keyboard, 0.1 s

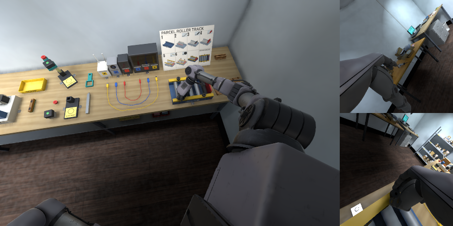R 99 846 466, 1 100 0, -77 1 -64, 22, tips 15 28 124, 22 65 126, 5 67 125, -11 40 63, -27 38 56. L -487 627 -348, 4 89 -45, 36 41 84, 96, tips 15 12 123, 26 -105 124, 5 -106 125, -16 -106 122, -40 -102 103. Base. Head -60 68. Camera 924, 0 93 38, 100 0 0

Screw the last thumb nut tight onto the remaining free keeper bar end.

R> w1 e10 x15
